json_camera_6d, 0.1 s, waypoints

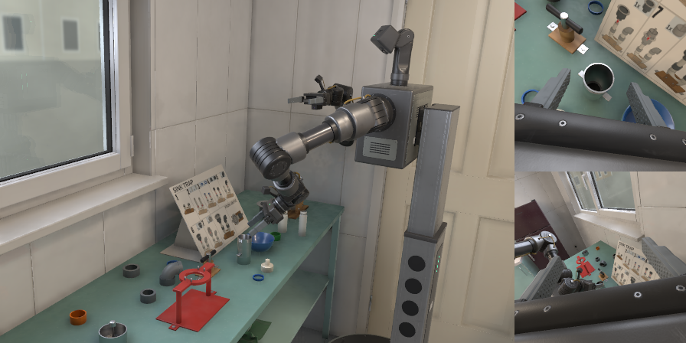R 178 -290 2005, -77 19 -61, -64 -14 76, 110. L -19 204 1761, -76 64 12, -6 -26 96, 80. Camera 779, 5 -97 -25
{"right": {"position": [0.178, -0.290, 2.005], "rotation": [-0.064, -0.972, -0.227, -0.637, -0.135, 0.759], "gripper": 0.110}, "left": {"position": [-0.019, 0.204, 1.761], "rotation": [-0.651, -0.722, -0.235, -0.064, -0.256, 0.965], "gripper": 0.080}}

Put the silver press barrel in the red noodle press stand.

{"right": {"position": [0.178, -0.289, 2.004], "rotation": [-0.064, -0.972, -0.227, -0.637, -0.135, 0.759], "gripper": 0.110}, "left": {"position": [-0.013, 0.207, 1.762], "rotation": [-0.655, -0.718, -0.234, -0.065, -0.255, 0.965], "gripper": 0.080}}
